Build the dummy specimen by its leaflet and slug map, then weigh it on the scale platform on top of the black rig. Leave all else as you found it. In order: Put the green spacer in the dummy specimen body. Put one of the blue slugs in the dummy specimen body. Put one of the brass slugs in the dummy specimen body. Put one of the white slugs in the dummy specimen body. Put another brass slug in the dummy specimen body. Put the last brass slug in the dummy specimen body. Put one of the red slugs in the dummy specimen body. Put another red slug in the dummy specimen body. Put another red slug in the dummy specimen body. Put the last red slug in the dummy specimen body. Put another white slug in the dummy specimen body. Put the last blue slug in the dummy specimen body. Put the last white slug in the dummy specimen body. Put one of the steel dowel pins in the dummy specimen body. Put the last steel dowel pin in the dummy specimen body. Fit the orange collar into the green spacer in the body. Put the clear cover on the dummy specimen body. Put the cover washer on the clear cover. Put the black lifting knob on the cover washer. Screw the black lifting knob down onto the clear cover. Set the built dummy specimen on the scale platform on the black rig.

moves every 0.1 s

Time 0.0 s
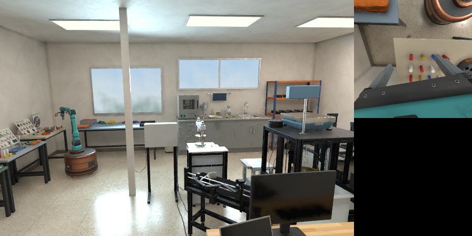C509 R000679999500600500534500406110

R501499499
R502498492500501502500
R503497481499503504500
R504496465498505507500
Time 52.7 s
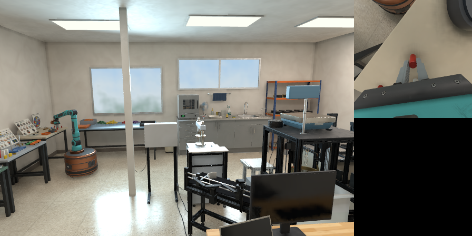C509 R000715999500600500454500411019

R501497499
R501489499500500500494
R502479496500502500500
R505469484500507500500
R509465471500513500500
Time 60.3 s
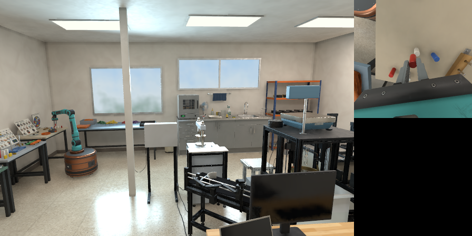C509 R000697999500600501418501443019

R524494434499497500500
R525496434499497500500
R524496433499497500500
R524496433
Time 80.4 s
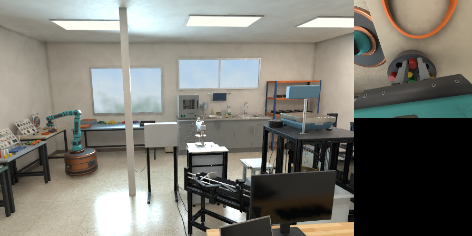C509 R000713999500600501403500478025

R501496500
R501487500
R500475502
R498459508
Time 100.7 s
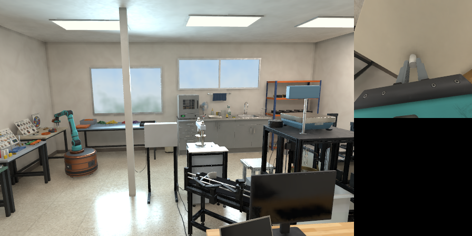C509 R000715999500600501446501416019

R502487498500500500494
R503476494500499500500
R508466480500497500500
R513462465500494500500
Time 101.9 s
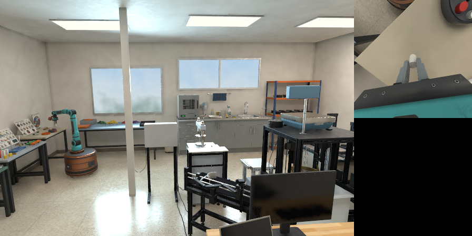C509 R000695999500600501468501405019

R525483432499488500500
R525482432499488500500
R525482431499488500500
R525482431499488500500
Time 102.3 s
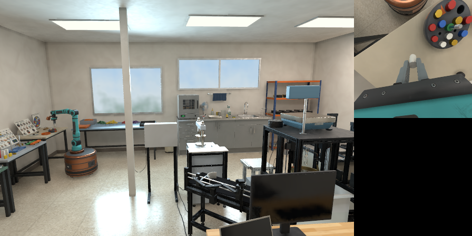C509 R000690999500600501481501402019

R524483431499488500500
R525483431499488500500
R525483431499488500500
R525484432499488500500
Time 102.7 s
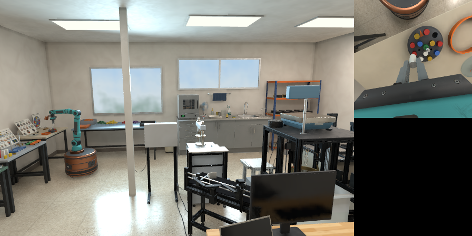C509 R000685999500600501496501400019

R524494433499489500500
R522507437499490500500
R517529451499492500500
R512545467499494500500
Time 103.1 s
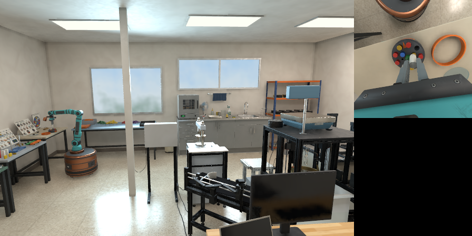C509 R000688999500600501507501400019

R506551483
R503544492
R502528497
hold
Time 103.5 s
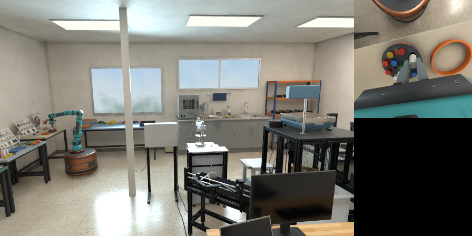C509 R000701999500600500509500400019

hold
hold
hold
R500502501
R500505501
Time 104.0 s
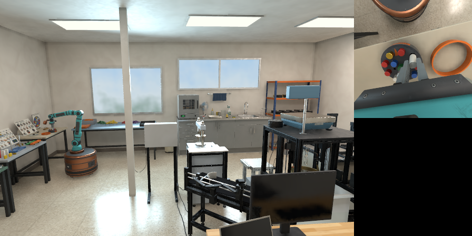C509 R000702999500600500509500400019

R500508501
R500510500
R500514500
R501518500
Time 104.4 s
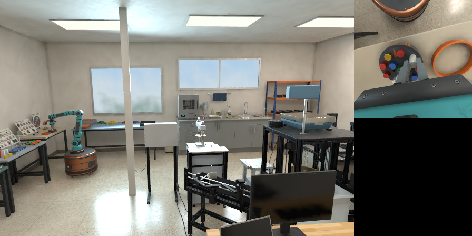C509 R000706999500600500509500400019

R501521500
R501520500500500501500
R501514500
hold
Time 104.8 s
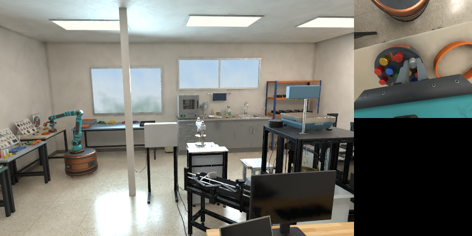C509 R000712999500600500509500400019

hold
hold
R501500500500500500510
R501500500500500500506
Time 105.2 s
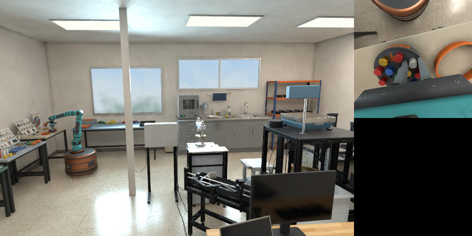C509 R000712999500600500509500400029

hold
R501499500
R501497500
R501487500
R500474500
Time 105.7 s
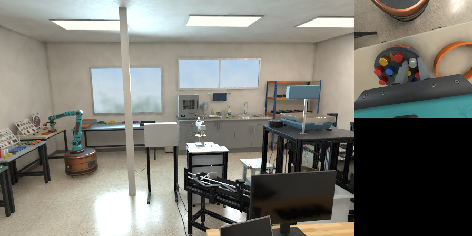C509 R000712999500600500509500400025

R497456503
R492444507
R480443517
R467451527500499500505
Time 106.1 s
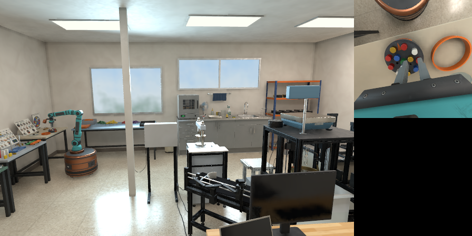C509 R000695999499600500509500400025

R455470537
R447486543
R443498546500499500500
R442503547
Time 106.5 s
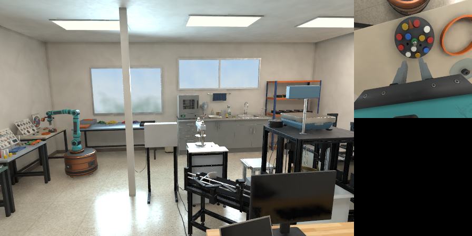C509 R000690999500600500510500400030

R442505547501498500500
R442506547
R442507547
R442507547500499500500
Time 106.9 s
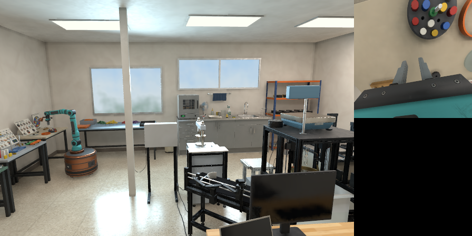C509 R000692999500600500511500401030

R442507547
R442506546500498500500
R442506546
R442506546501498501500
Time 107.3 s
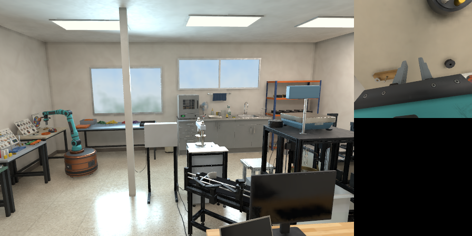C509 R000694999501600499513499401030

R443506546
R443507546
R444509545501499501500
R447514542
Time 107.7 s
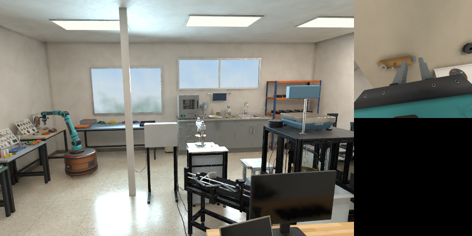C509 R000697999500600500514500401030

R460520532
R475524520500499500500
R489519509
hold
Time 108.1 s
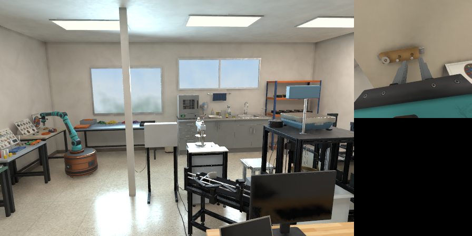C509 R000704999500600500515500401030

hold
hold
hold
R501507500
R502514501
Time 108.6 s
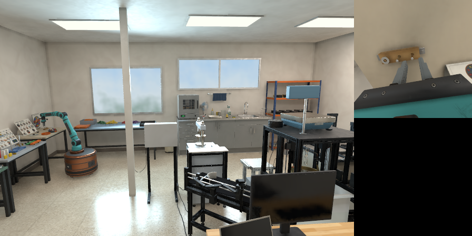C509 R000705999500600500515500401030

R502521501
R502521501
R501515500
R501507500
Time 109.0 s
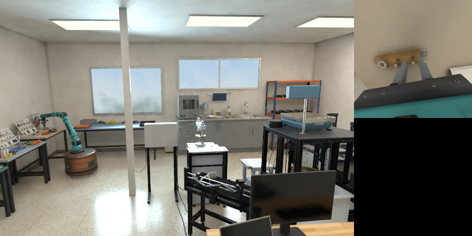C509 R000711999500600500515500401030

hold
R502499500500500500470
hold
hold
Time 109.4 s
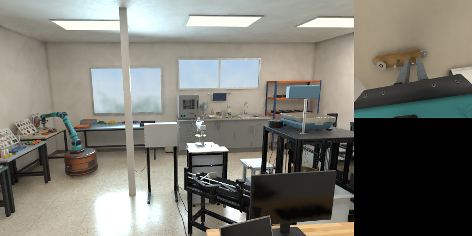C509 R000712999500600500515500401007

hold
R501496499
R501486499
R503473497
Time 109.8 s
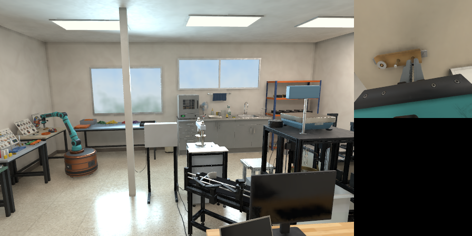C509 R000711999500600500515500401007

R512461490
R524456480
R539464467
R550476458500499500500
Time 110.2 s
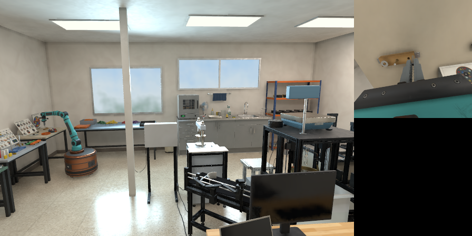C509 R000700999500600500515500401007

R556487452
R559493450500499500500
R559494449
R560494449500499500500
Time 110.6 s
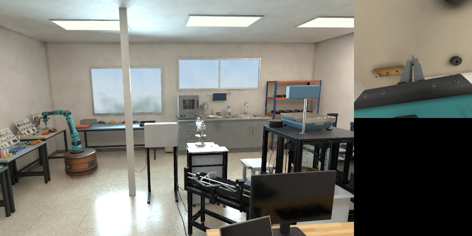C509 R000697999500600501516501401007

R560494449
R560494450
R559495450499499500500
R559495450
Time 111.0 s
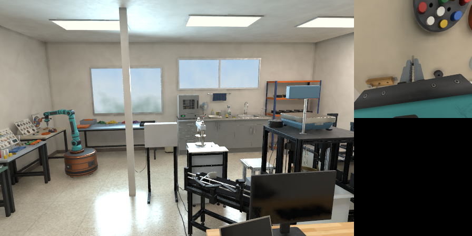C509 R000695999500600501517501401007

R560495449499499500500
R560495449500499500500
R559497450500499500500
R556501453
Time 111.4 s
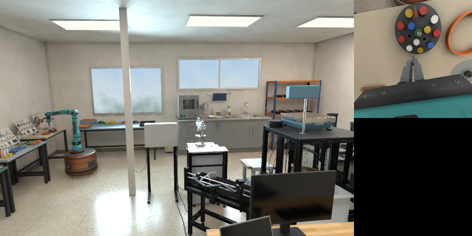C509 R000695999499600501518501402007

R543511463
R529519476
R514518488
R506512495
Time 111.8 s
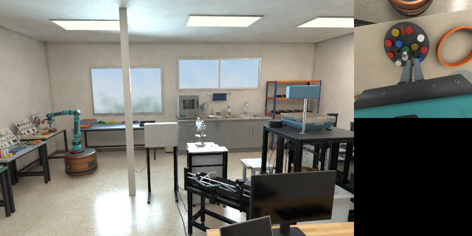C509 R000700999500600501519501402007

hold
hold
hold
R499501500
R497504500
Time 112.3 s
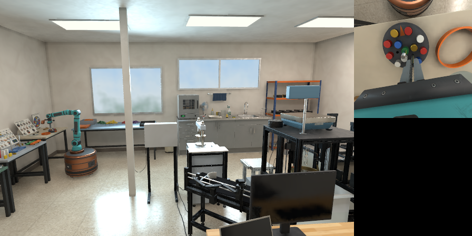C509 R000701999500600500519500402007

R497508500
R499511500
R500515500
R501518500
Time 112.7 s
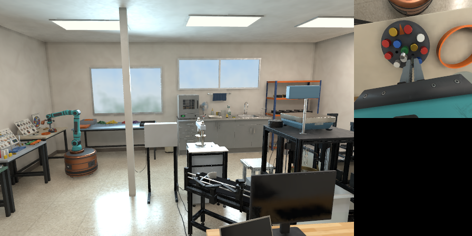C509 R000703999499600500519500402007

R501518500
hold
hold
R501506501
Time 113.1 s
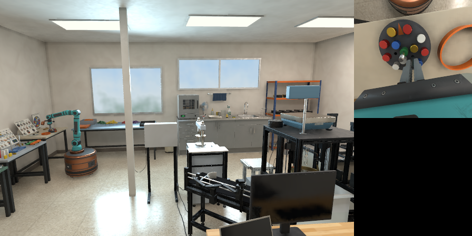C509 R000706999499600500519500402007

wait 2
R501500500500499500500
R501496500
R502494500500496500500
R503493501500494500500
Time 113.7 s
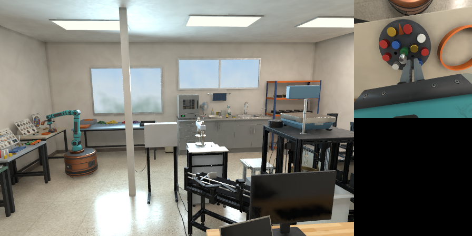C509 R000706999500600500520500402007

R505494501500492500500
R505496501500492500500
R504498500500494500500
hold
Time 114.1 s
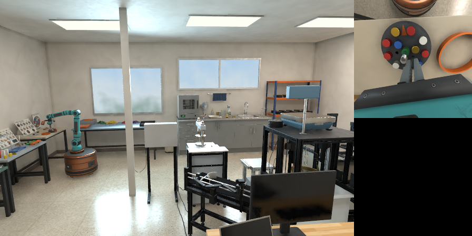C509 R000704999500600500528500404007

hold
hold
R501502500
R501506500
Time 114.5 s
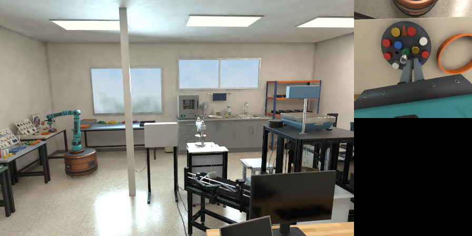C509 R000705999500600500529500404007

R501510500
R501512500
R501514500
R501514500
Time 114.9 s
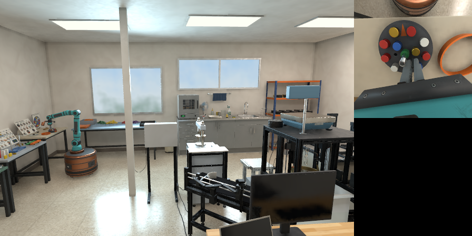C509 R000709999500600500529500404007

R501511500
hold
hold
hold
R501500500500500500510
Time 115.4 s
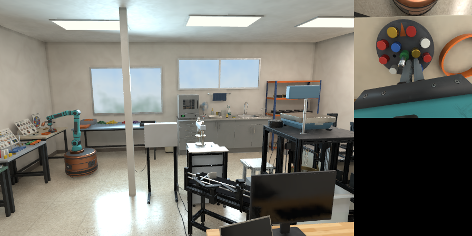C509 R000711999500600500529500404007

R501500500500500500506
hold
hold
R501493500
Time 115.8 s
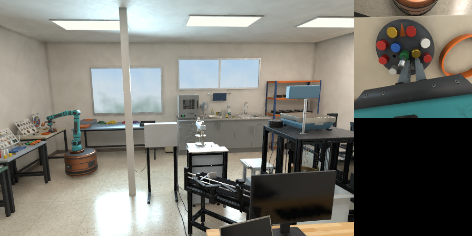C509 R000711999500600500529500404013

R501481500
R496466504500499500500
R489452511500498500500
R477453523500495500517
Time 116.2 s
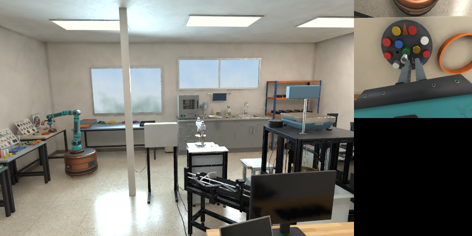C509 R000703999500600500530500405013

R465465536500492500500
R455481546500490500500
R450493551500489500500
R447499553500489500500
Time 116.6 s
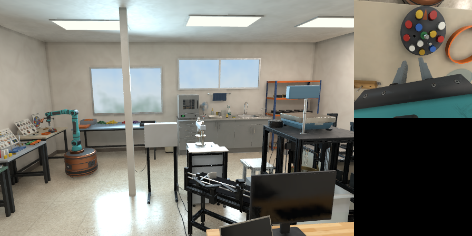C509 R000694999500600500539500408030

R447501554501489500500
R447502554501488500500
R447502554501488500500
R447502554501488500500
